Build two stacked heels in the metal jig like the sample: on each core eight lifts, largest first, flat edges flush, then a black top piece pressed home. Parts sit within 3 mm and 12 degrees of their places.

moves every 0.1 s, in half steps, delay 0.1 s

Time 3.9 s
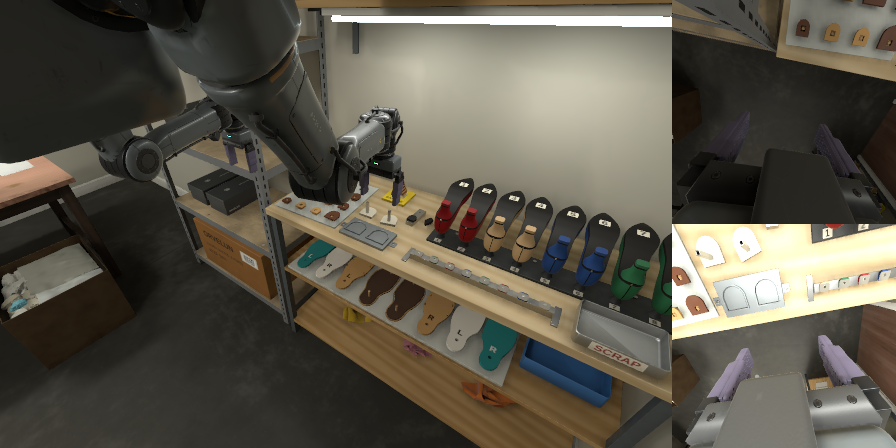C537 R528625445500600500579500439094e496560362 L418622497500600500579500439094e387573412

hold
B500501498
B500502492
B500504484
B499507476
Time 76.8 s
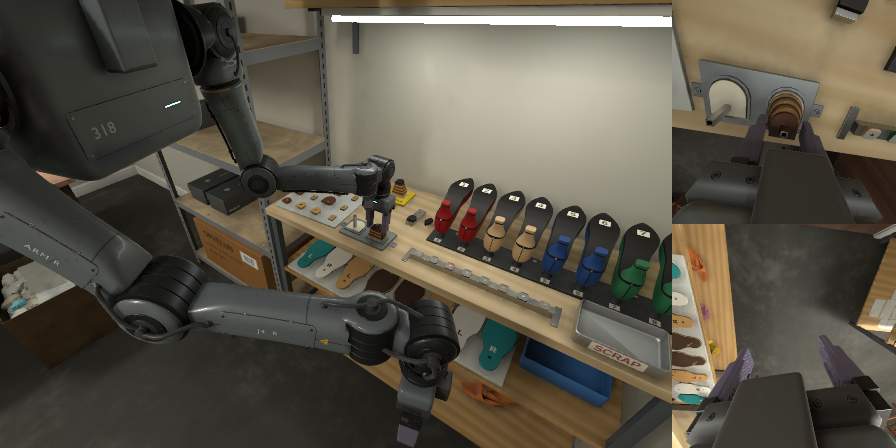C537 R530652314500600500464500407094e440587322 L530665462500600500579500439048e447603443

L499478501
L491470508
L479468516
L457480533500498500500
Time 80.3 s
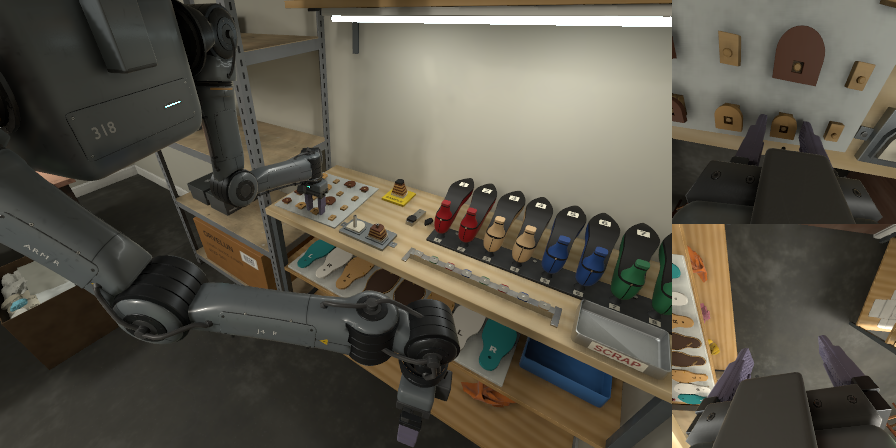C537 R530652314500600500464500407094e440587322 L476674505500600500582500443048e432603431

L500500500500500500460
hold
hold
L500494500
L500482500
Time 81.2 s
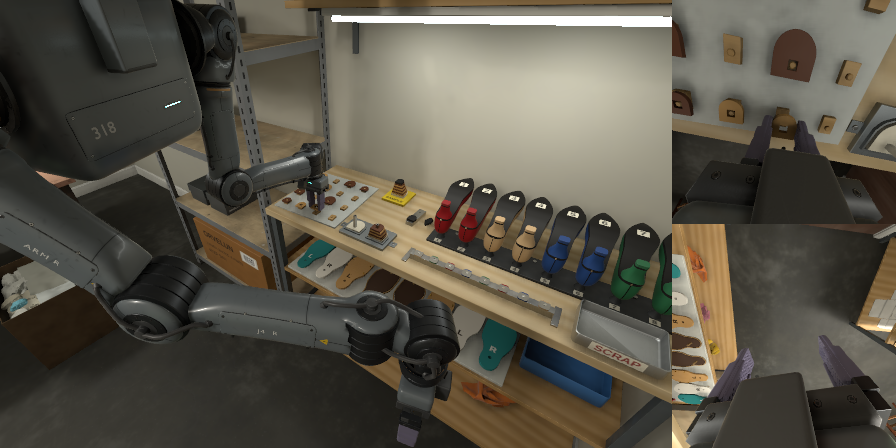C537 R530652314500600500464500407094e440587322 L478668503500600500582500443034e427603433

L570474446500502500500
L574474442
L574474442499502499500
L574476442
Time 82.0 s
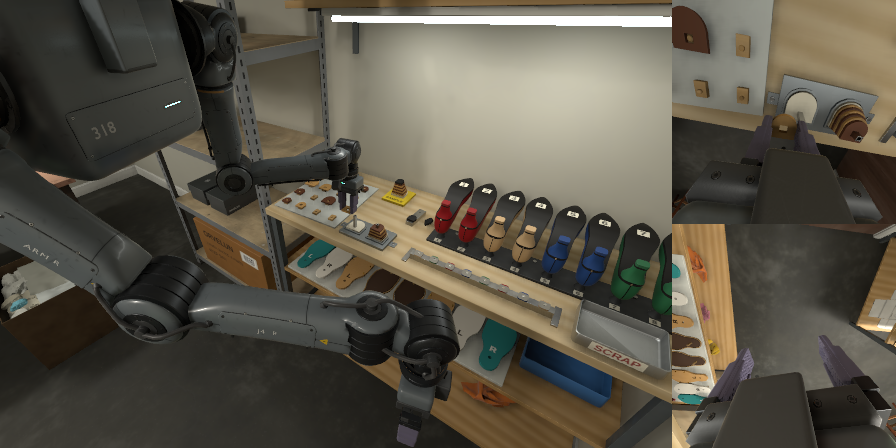C537 R530652314500600500464500407094e440587322 L509658479500600500581500442034e429603449

L573498443499502499500
L565500450499502499500
L552502459
L538502471
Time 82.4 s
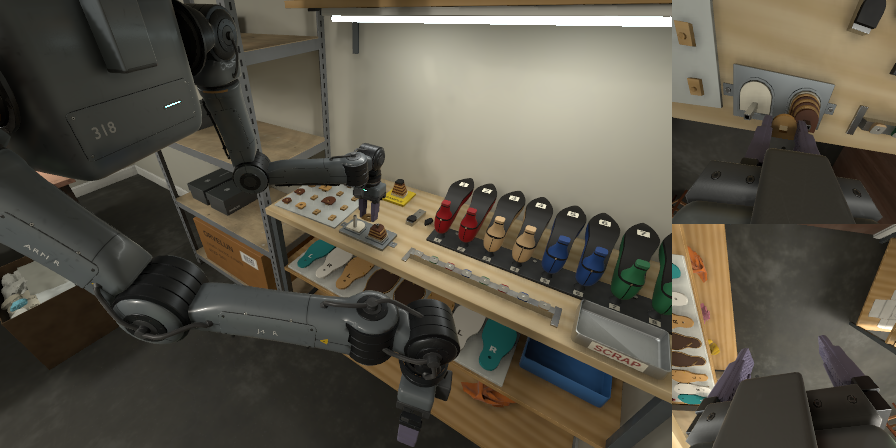C537 R530652314500600500464500407094e440587322 L525658467500600500580500440034e441603450

L522504483
L507508493
L500512497
L499512501
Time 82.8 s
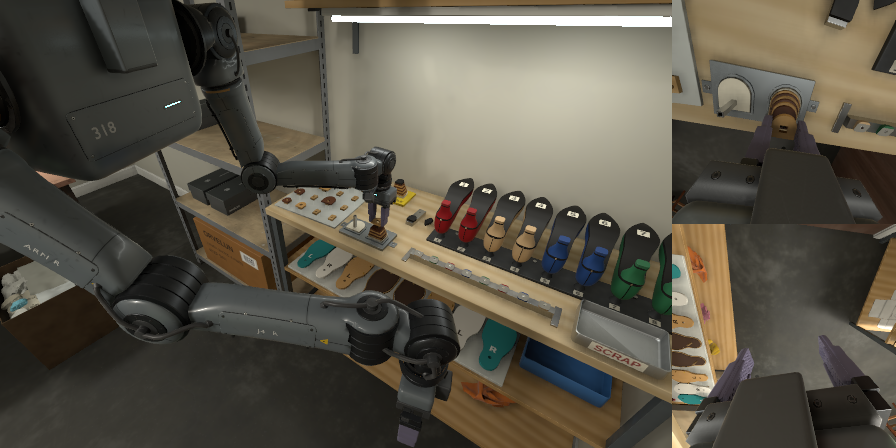C537 R530652314500600500464500407094e440587322 L530659462500600500580500440034e446603448

L499510501
hold
hold
hold
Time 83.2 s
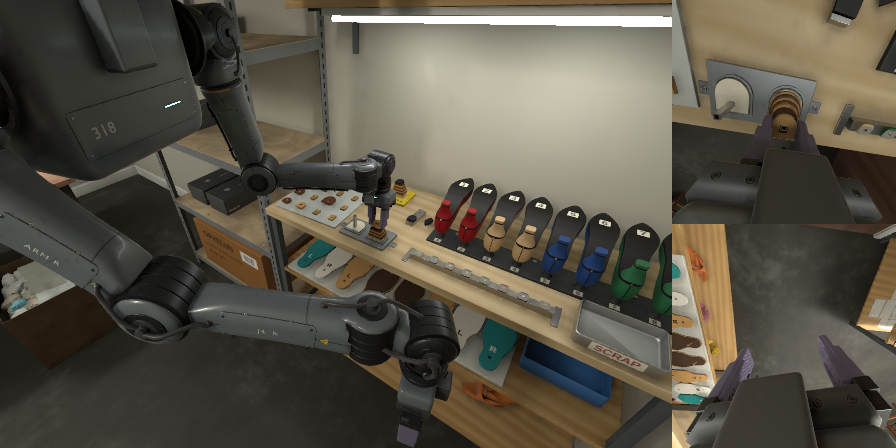C537 R530652314500600500464500407094e440587322 L530661462500600500580500440034e446603446

L501510501
L500518500
L500512500
hold
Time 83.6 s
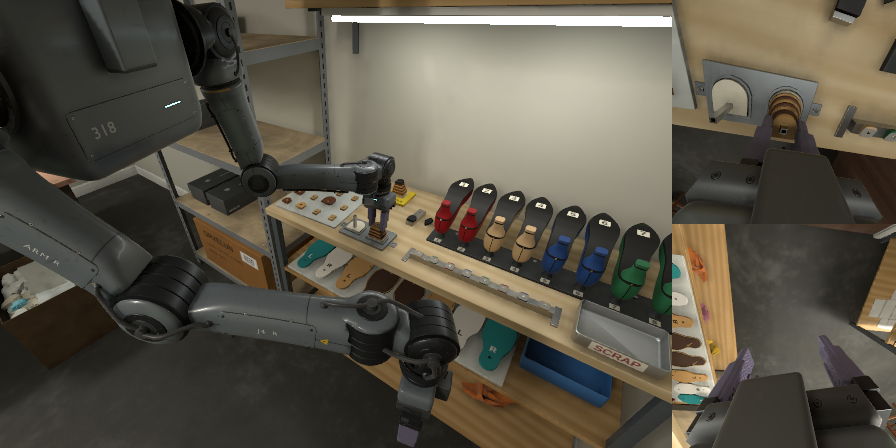C537 R530652314500600500464500407094e440587322 L530663462500600500580500440034e447603445

hold
L500500500
L500500500500500500511
hold
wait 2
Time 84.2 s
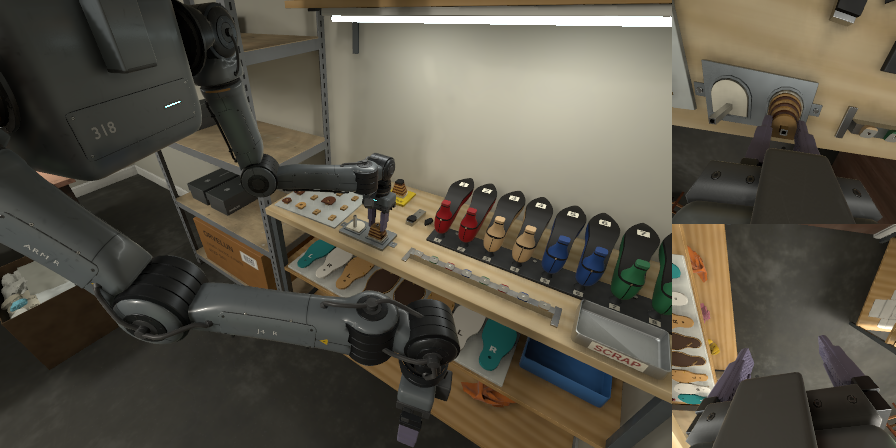C537 R530652314500600500464500407094e440587322 L530663462500600500580500440034e447603444

hold
hold
L500498500
L500488500
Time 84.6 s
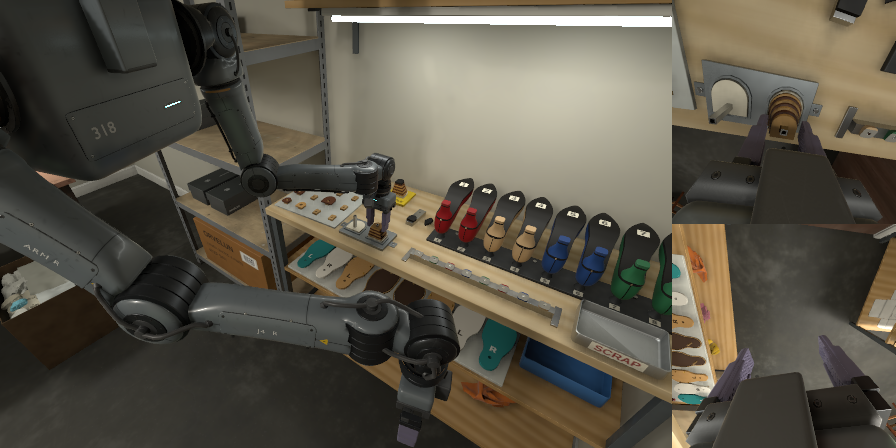C537 R530652314500600500464500407094e440587322 L530663462500600500580500440045e447603444

L500478503
L499474514
L498476531
L495486561
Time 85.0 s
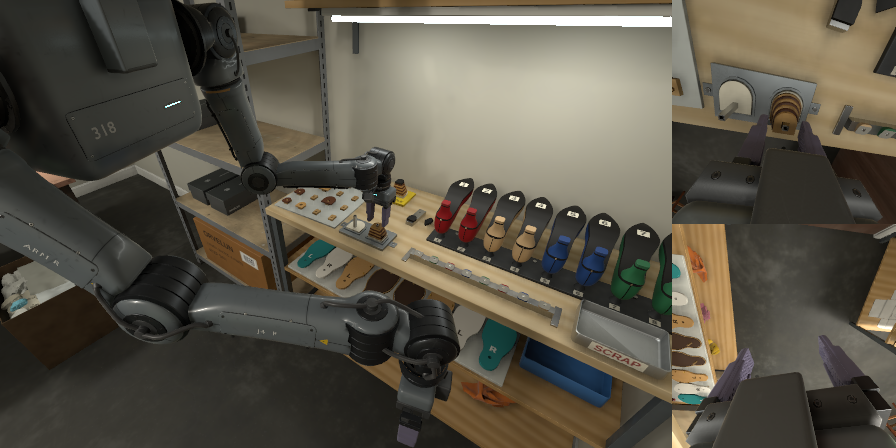C537 R530652314500600500464500407094e440587322 L530658465500600500580500440045e446603448

L495498585
L495506596500498500500
L495508599
L493510600500498500500
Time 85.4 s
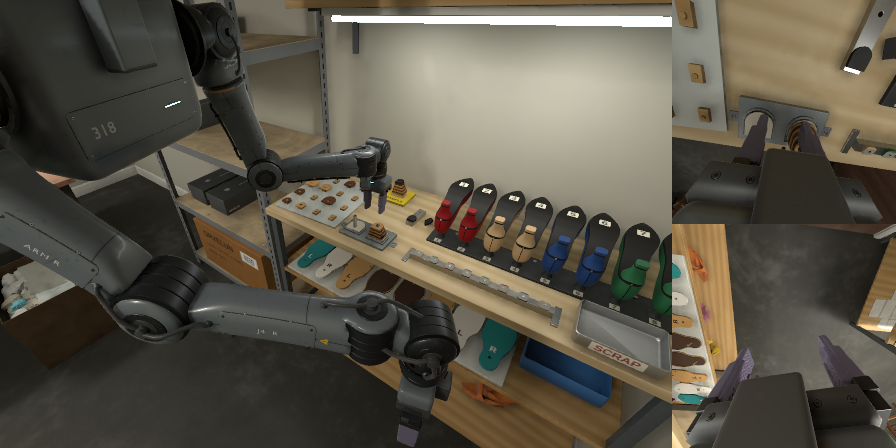C537 R530652314500600500464500407094e440587322 L529658483500600500580500440045e449602450

L493512600
L493512597501498499500
L495510599
L493510600501498501500
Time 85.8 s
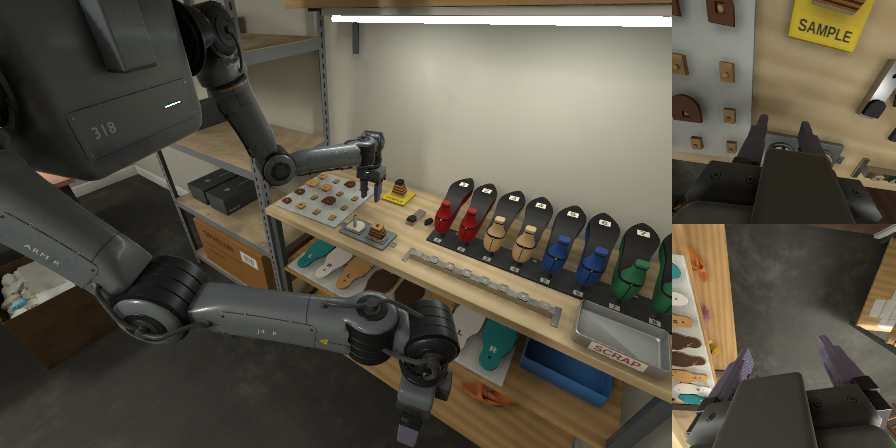C537 R530652314500600500464500407094e440587322 L527661506500600500581499441045e456600454

L493510600e547476544
L495510599501498499500
L495510596501498499500
L494510589
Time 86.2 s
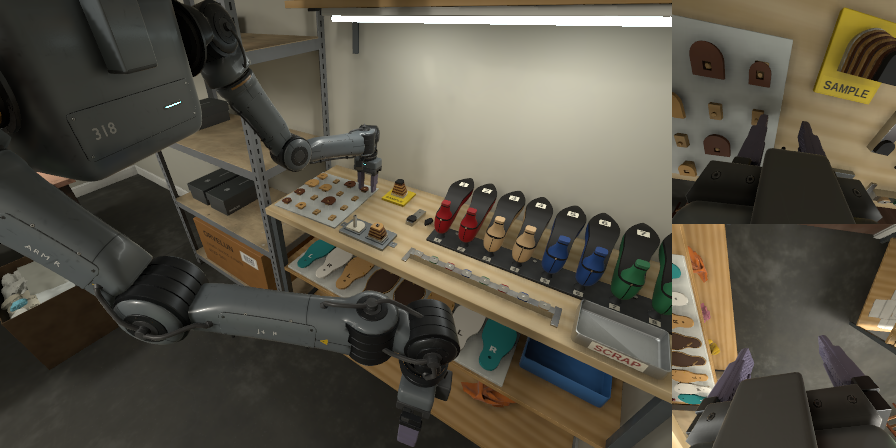C537 R530652314500600500464500407094e440587322 L526663528500600500582500443045e466595463

L494510575501498501500
L497512554
L498516531
L499518514501500499500
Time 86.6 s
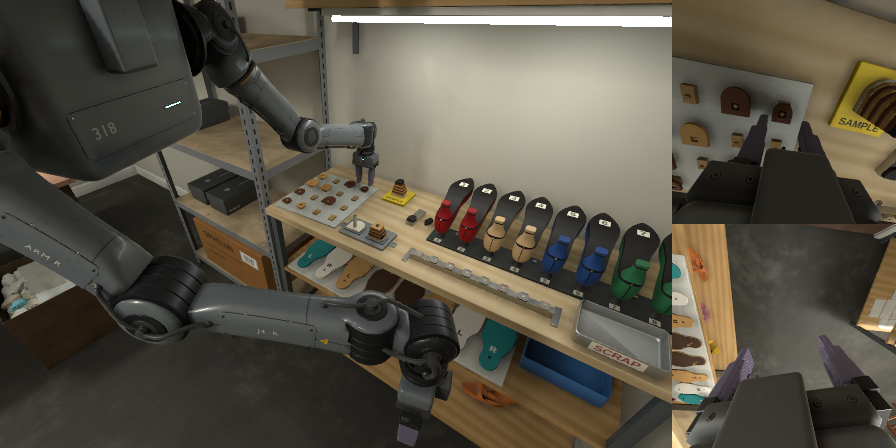C537 R530652314500600500464500407094e440587322 L525666543499600500582500443045e473587475

L500514503
L500508500
hold
L500500500
